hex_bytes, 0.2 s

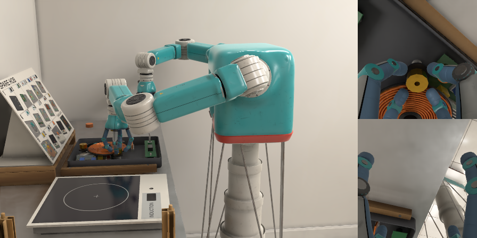R -141 369 1687, 1 100 -1, 92 -1 -39, 126, tips 0 -73 123, 72 0 123, 0 72 123, -72 0 123. L -217 432 1326, 0 100 -2, -3 -2 -100, 38, tips 0 25 123, 26 0 123, 0 -26 123, -25 0 123. Base. Camera 1296, 0 24 97, 100 0 0

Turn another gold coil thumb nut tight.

8008008008008008000008008008008008008008008008008008008008058027FD800802807B7D8007DF8007E680080080081A80081A800800800800800
